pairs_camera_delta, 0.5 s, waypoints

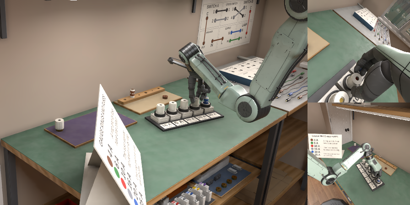R 190 -22 1766, -8 92 39, 65 -25 72, 39, tips 16 27 148, 32 86 150, 8 85 150, -13 48 76. Base. Camera 723, 8 -92 -38

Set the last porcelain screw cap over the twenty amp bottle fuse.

position x=+1 y=-17 z=-8 grip=-1 thumb thumb_x=+3 thumb_y=+0 thumb_z=+0 index index_x=+0 index_y=-1 index_z=+1 middle middle_x=+0 middle_y=+0 middle_z=+0 ring ring_x=+0 ring_y=+0 ring_z=+3 | base forward=+0 left=+0 turn_left=+0.0
